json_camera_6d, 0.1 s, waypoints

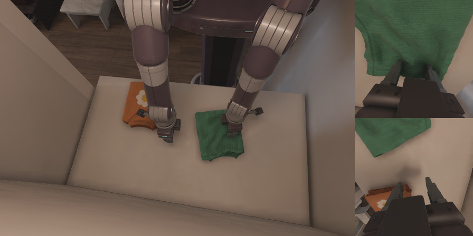R -26 52 832, 10 35 93, -14 93 -33, 61. L 224 39 918, 10 35 93, 0 -94 35, 62. Base. Camera 916, -9 -34 -94
{"right": {"position": [-0.026, 0.052, 0.832], "rotation": [0.985, 0.100, -0.138, -0.141, 0.933, -0.332], "gripper": 0.061}, "left": {"position": [0.224, 0.039, 0.918], "rotation": [-0.995, 0.033, 0.089, 0.000, -0.938, 0.347], "gripper": 0.062}, "base": [0.000, 0.000, 0.000]}

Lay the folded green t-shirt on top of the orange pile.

{"right": {"position": [-0.026, 0.052, 0.833], "rotation": [0.985, 0.098, -0.139, -0.140, 0.932, -0.334], "gripper": 0.061}, "left": {"position": [0.224, 0.032, 0.922], "rotation": [-0.995, 0.029, 0.092, 0.004, -0.939, 0.344], "gripper": 0.062}, "base": [0.000, 0.001, -0.001]}
